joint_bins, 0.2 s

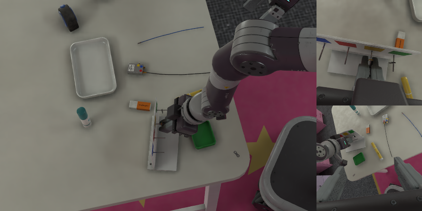R joints -25 7 39 118 -37 -29 -135, 397 43 289, 43 53 -73, 42 -84 -35, 94. L joints 15 46 45 82 9 -27 -2, 506 323 83, 52 21 -83, 38 -93 0, 7. Torso joints 858. Camera 218 765 1400, 23 -34 -91, -89 -46 -6

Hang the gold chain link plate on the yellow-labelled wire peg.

128 128 128 128 128 128 128 255 128 128 128 128 128 128 128 65 128
